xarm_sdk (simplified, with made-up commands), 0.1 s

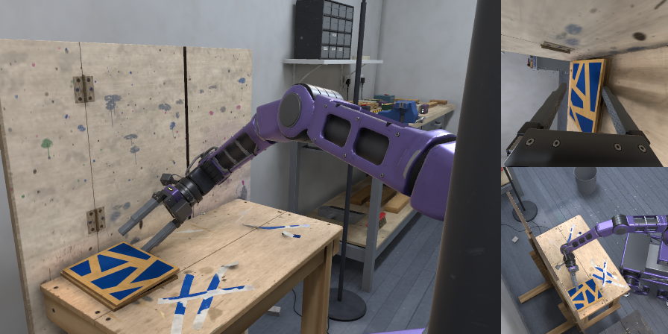R 541 435 50, -39 75 -54, 38 -40 -83, 70. Camera -289 321 436, 95 -16 -26, -16 -99 1
arm.set_servo_cartesian([541.5, 435.1, 49.7, -123.0, -7.5, 32.2])
arm.set_gripper_position(746)

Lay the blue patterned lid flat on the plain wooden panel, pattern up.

arm.set_servo_cartesian([542.1, 433.8, 47.7, -122.9, -7.6, 32.2])
arm.set_gripper_position(745)
